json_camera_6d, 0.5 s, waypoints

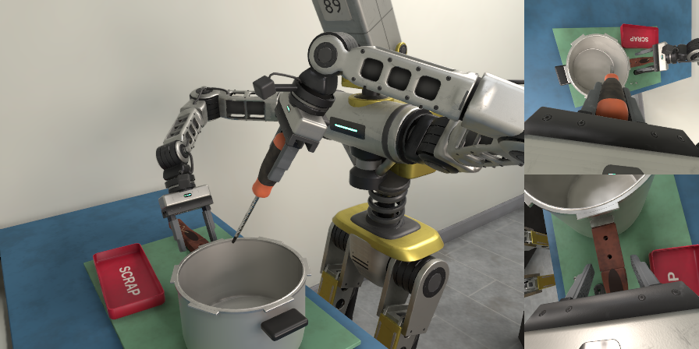R -148 154 987, 30 95 -10, -85 21 -49, 66. L 19 -14 728, -41 77 49, -15 -58 80, 35. Base. Camera 611, -3 -94 -35
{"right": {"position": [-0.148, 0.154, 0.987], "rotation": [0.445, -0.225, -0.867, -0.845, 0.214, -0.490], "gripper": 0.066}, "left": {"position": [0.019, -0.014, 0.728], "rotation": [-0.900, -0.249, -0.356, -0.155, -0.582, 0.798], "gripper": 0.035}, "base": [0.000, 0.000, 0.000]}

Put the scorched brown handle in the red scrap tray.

{"right": {"position": [-0.148, 0.154, 0.988], "rotation": [0.444, -0.226, -0.867, -0.846, 0.214, -0.489], "gripper": 0.031}, "left": {"position": [0.020, -0.014, 0.727], "rotation": [-0.900, -0.250, -0.357, -0.155, -0.583, 0.798], "gripper": 0.025}, "base": [0.000, 0.000, 0.000]}
